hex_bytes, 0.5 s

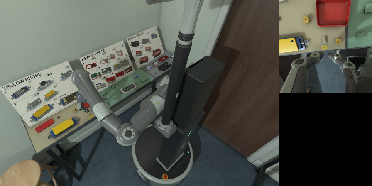R -336 778 605, -7 100 -1, 85 6 52, 9, tips 0 -18 176, 30 125 157, 0 15 178, -30 123 159. Base. Camera 859, 0 72 70, 100 0 0

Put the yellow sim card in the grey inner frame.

7E57D49E876F7AB70DEF9800800800800800800800800800800800800800800800
